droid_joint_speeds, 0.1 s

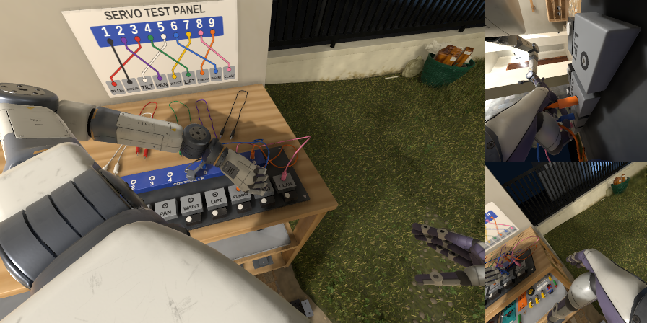R joints 14 67 -25 128 -91 40 -130, 426 -143 106, -21 82 -53, 98 15 -15, 96, tips 15 -12 123, 21 106 124, 4 106 125, -13 107 122, -28 104 102. L joints 1 87 -32 126 -30 26 20, 404 214 44, 73 -41 -55, 45 89 -5, 0, tips 16 -36 106, 18 -57 109, 7 -44 64, -10 -43 57, -22 -42 52. Torso joints 619. Base. Head 40 50. Camera 109 49 526, 49 41 -77, 64 -77 0

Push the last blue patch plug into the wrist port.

[-0.01, 0.01, 0.00, 0.00, 0.01, -0.01, -0.01, 0.00, 0.000, 0.000, 0.000, 0.000, 0.000, 0.000, 0.000, 0.000, 0.000, 0.000, 0.000, 0.000, 0.000, 0.000, 0.000, 0.00, 0.00, 0.00, 0.01, -0.01, 0.00, 0.01, 0.92, -0.008, 0.031, 0.010, -0.010, -0.041, 0.009, 0.000, -0.016, -0.006, 0.001, 0.012, 0.020, 0.008, 0.010, 0.016, 0.000, 0.000, 0.000, 0.00, 0.00, 0.00]
